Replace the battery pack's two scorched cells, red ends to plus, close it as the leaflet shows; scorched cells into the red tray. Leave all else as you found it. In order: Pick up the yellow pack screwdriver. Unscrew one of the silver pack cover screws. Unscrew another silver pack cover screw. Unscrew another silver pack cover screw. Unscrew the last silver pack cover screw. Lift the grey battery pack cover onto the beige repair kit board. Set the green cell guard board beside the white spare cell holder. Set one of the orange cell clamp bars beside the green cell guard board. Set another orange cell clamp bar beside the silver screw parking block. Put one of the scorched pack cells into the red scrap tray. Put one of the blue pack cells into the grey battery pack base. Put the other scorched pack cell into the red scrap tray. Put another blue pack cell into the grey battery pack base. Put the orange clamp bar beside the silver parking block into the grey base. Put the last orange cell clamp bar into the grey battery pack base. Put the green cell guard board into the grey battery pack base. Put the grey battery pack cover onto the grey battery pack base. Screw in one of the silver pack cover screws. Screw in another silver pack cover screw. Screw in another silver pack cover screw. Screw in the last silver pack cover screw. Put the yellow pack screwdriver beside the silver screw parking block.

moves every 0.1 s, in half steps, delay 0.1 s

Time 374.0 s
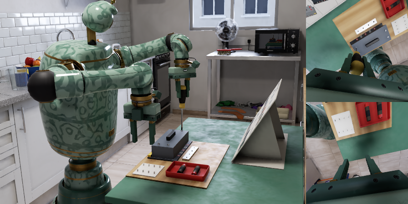C515 R492606519500600501592500461051e426550489 L533593620501600493406499467029e528538697

L496500501500572498500
L496502501500572498500
L496502501500572498500
L495502503501572496500
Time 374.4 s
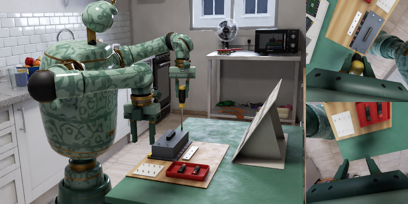C515 R492606519500600501592500461051e426550489 L532593620497600493402499521029e528537697

L495502503500572498500
L495502503500570498500
L497502505500570498500
L497502505500572498500
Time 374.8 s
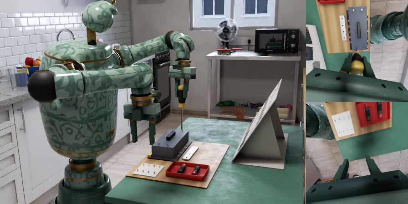C515 R492606519500600501592500461051e426550489 L531593620494600495428499569029e528535696

L497502505500572498500
L497502505500572498500
L499502506500572498500
L499500506500572498500
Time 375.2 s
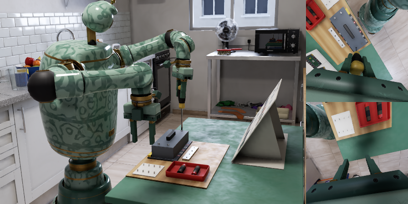C515 R492606519500600501592500461051e426550489 L530593621492600498475500597029e527533695

L499502506500572498500
L501502506501572496500
L501502506500572498500
L503500505500572498500
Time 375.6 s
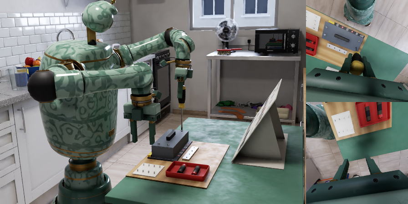C515 R492606519500600501592500461051e426550489 L530593622493600502529500596029e527531694

L501500504500554498500
L500500502500526498500
hold
hold
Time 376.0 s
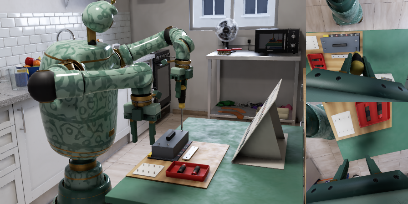C515 R492606519500600501592500461051e426550489 L530593623494600505563500577029e526530693

L500496500
L500492500500492498500
L498492498502450500500
L497494495502406502500
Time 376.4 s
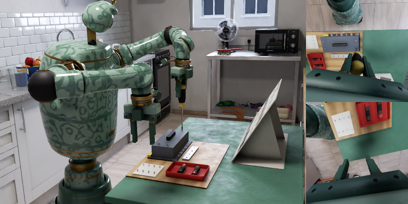C515 R492606519500600501592500461051e426550489 L531592623494600505557499582029e526529693

L497498493500388502500
L499498494500384502500
L501498494502384502500
L503498495502384502500
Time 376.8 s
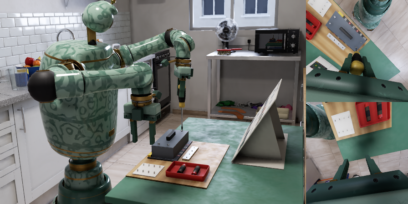C515 R492606519500600501592500461051e426550489 L530591621492600499476500597029e527532695

L503500495502384502500
L505500495502384502500
L505498497502382502500
L506498499502384502500
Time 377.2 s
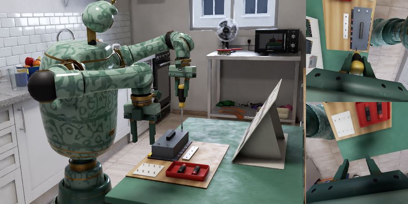C515 R492606519500600501592500461051e426550489 L532592620496600494410499543029e528535696

L506500501502384500500
L506500501502382500500
L505500503502384502500
L505498505502384502500
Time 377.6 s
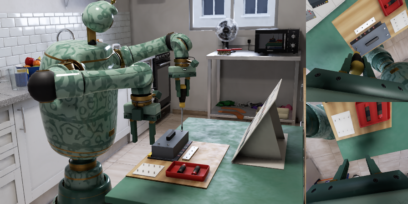C515 R492606519500600501592500461051e426550489 L533592620503600493410499457029e528537697

L505498507502384500500
L503500507502384500500
L501500506502384502500
L498498508502382502500
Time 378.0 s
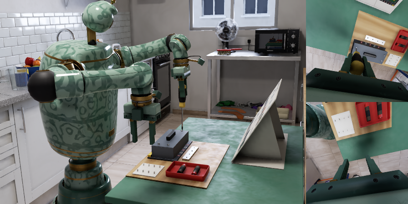C515 R492606519500600501592500461051e426550489 L534592621507600498477499403029e529539696

L496498507502384502500
L494500507502384502500e507524487
L495500505502384502500e507524487
L495500505502390500500
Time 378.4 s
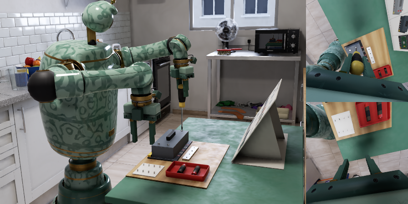C515 R492606519500600501592500461051e426550489 L533592623506600504561499421029e530542694

L495498503502432500500
hold
L498498500500496500500
hold
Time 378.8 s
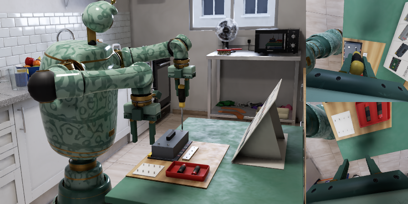C515 R492606519500600501592500461051e426550489 L533592623504600506588500452029e530545692

hold
L500500502
L498504502
L498508502
L500510500500526502500
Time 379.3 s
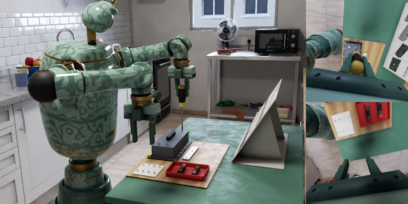C515 R492606519500600501592500461051e426550489 L533592623504600506588499452029e531545692

L502510498500574502500
L503510497500608500500
L501510494500618500500
L499510496500618500500
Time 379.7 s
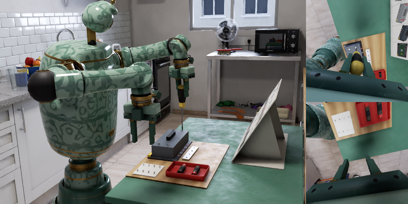C515 R492606519500600501592500461051e426550489 L533592622507600504556499417029e530543694

L499510496500618500500
L497510497500618500500
L497510497500618500500
L496508499502618498500
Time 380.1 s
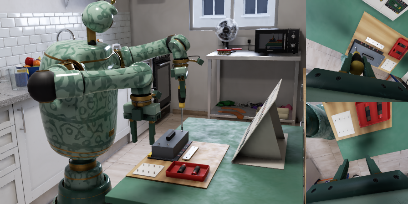C515 R492606519500600501592500461051e426550489 L534592621508600496471499404029e529540696

L496508499502618498500
L494508499503618497500
L494502499500618498500
L494502501498616498500
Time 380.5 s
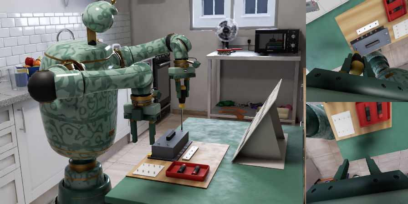C515 R492606519500600501592500461051e426550489 L533593620502600492407499463029e528538698

L493502503498616498500
L493502503499618496500
L493502503501618496500
L495502505501618496500
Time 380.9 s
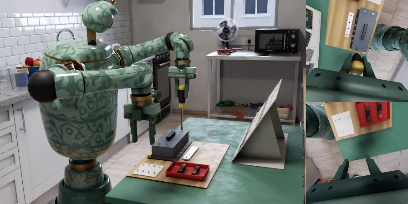C515 R492606519500600501592500461051e426550489 L531593620496600493412500548029e528537697

L496502507499618496500
L498502508499616496500
L501502506499618496500
L501502506499618496500
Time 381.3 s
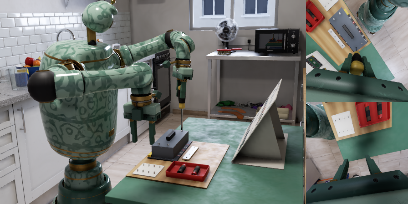C515 R492606519500600501592500461051e426550489 L530593622492600498482500598029e527534695

L501502506499616496500
L501500506499590496500
L499496504498544498500
L500490502500508498500
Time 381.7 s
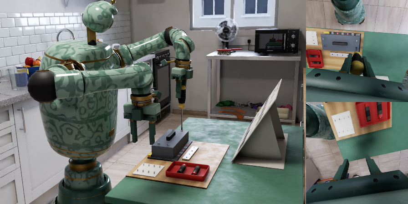C515 R492606519500600501592500461051e426550489 L530593623494600504559500581029e527530693

L498490498500462500500
L497494493502414502500
L497498493502390502500
L499498494502384502500
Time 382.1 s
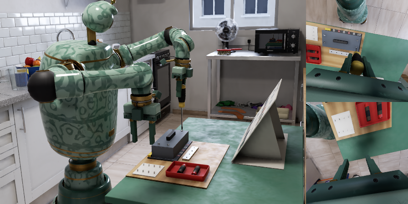C515 R492606519500600501592500461051e426550489 L530592622493600503536500593029e527531693

L499500494500384502500
L501498494500382502500
L503498495502382502500
L505500495502384502500
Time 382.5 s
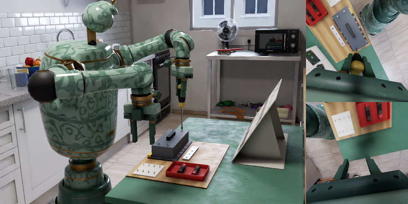C515 R492606519500600501592500461051e426550489 L530592621494600496450500587029e527534696

L507500497500384502500
L506500499500382502500
L506498501502384502500
L506498501502384502500
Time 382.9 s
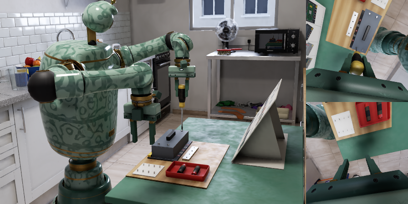C515 R492606519500600501592500461051e426550489 L532592620499600492401500515029e528537697

L505500503502384502500
L505500505502384502500
L505498507502384502500
L503498507502384502500
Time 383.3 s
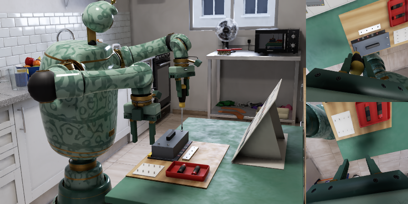C515 R492606519500600501592500461051e426550489 L533592620505600494426499433029e528538697

L501500506502384502500
L498500508502382502500
L498500508502382502500
L497498505502384502500
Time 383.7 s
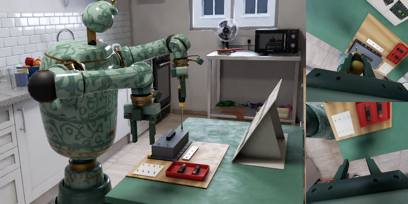C515 R492606519500600501592500461051e426550489 L534592622507600500506499400029e529540695

L493500505503384503500
L493498505503388503500
L495498503502424500500
L498500502500470500500
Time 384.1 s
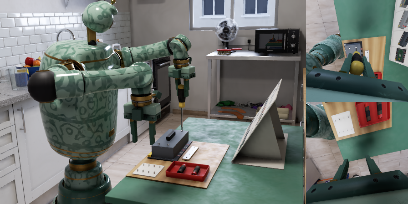C515 R492606519500600501592500461051e426550489 L533592623504600506580500441029e530543693

L498500502
hold
L498498500500500500500
L498502500
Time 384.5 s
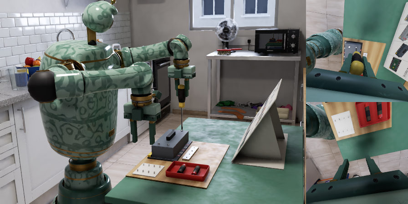C515 R492606519500600501592500461051e426550489 L533592623504600506588500452029e530544693

L498508500
L500508500500514500500
L502504498498558500500
L505504497498600498500
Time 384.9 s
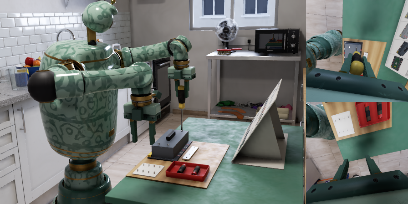C515 R492606519500600501592500461051e426550489 L533593623504600506583500444029e530544692

L503504495498616498500
L501504494498618498500
L499502494498618498500
L499502496498618500500
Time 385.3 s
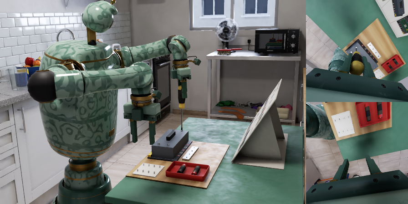C515 R492606519500600501592500461051e426550489 L533593622508600501511500401029e529541694

L499502496500618500500
L497502495500618498500
L495502497500616498500
L494502499500616498500
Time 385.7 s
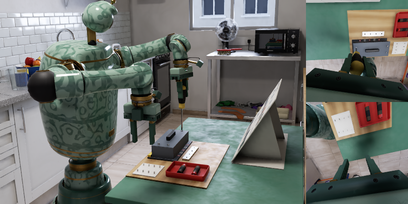C515 R492606519500600501592500461051e426550489 L533593620505600495429500429029e529539696

L494502501500618498500
L494502501500618498500
L493502503500618498500
L493502503501618496500
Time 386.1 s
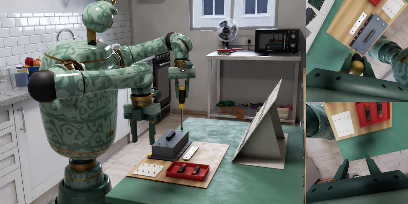C515 R492606519500600501592500461051e426550489 L532593620499600492401500510029e528537698

L493502505501618496500
L495502505501616496500
L497502505501616496500
L498502508499618496500
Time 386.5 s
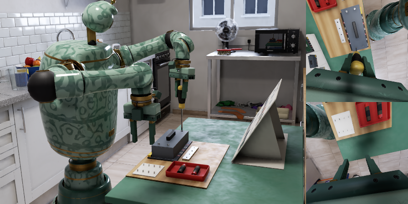C515 R492606519500600501592500461051e426550489 L530593621493600496445500584029e528535696

L498502508499618496500
L501502506499618496500
L501502506499618496500
L501500506499602496500
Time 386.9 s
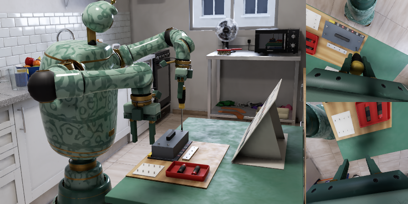C515 R492606519500600501592500461051e426550489 L530593622493600502531500595029e527532694

L499496504498558498500
L500492502
L498490500500476500500
L497494495500426500500
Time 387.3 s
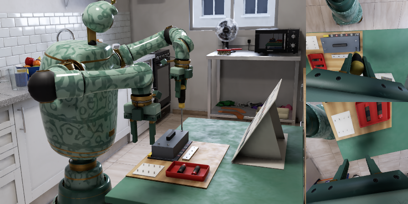C515 R492606519500600501592500461051e426550489 L530592623494600504561500579029e526529693

L497498493502394502500
L499498494502386502500
L501498494500384502500
L502498492500384502500
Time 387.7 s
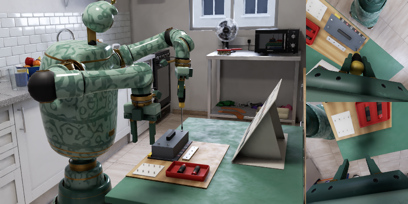C515 R492606519500600501592500461051e426550489 L530592621493600500488499599029e527531694

L503498495500384502500
L505500495502384502500e501506506
L505500497502384502500
L507498497500384502500
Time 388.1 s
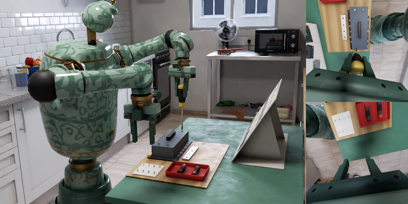C515 R492606519500600501592500461051e426550489 L531592620496600494415500553029e527534696

L508498500500384502500
L508498502502382502500
L505500503502382502500
L503500505502384502500
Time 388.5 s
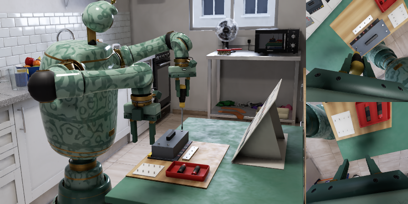C515 R492606519500600501592500461051e426550489 L533592620502600493406500467029e528536697

L505498507502384502500
L503498507502384502500
L501500506502384502500
L501500506503384503500
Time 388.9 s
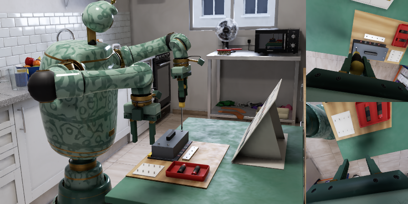C515 R492606519500600501592500461051e426550489 L534592621507600497466499406029e528537696

L498500508503382503500
L494500507502384500500
L494498507502384500500
L492498507502384502500
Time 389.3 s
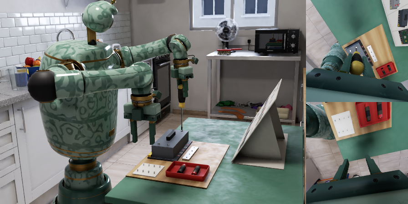C515 R492606519500600501592500461051e426550489 L533592623507600504552500414029e529540694

L493500503502410502500
L498500502500456500500
hold
L498498502500500500500
